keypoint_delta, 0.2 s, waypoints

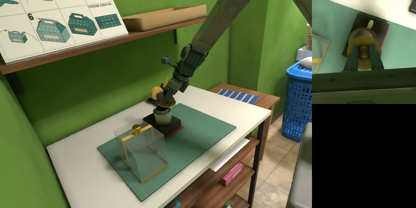R -2 375 736, -49 84 24, 45 0 89, 20. Camera 543, -6 47 88, 99 14 0

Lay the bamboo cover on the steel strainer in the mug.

R476504507502499504490499486
